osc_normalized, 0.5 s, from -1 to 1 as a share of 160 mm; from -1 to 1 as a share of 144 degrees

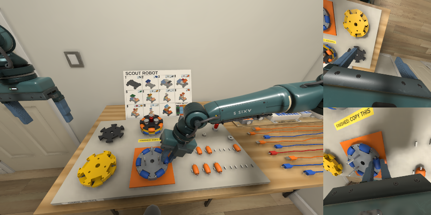R 357 -43 48, 0 36 -93, 1 -93 -36, 19. L 402 322 222, 0 0 -100, 0 100 0, 110. Base. Head -4 32. Camera 119 -6 425, 84 -6 -53, -7 -100 0

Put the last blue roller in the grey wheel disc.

[0.001, 0.004, -0.027, 0.000, 0.000, 0.000, 0.39, -0.013, -0.016, -0.025, 0.000, 0.000, 0.000, -0.75, 0.000, 0.000, 0.000, 0.000, 0.000]
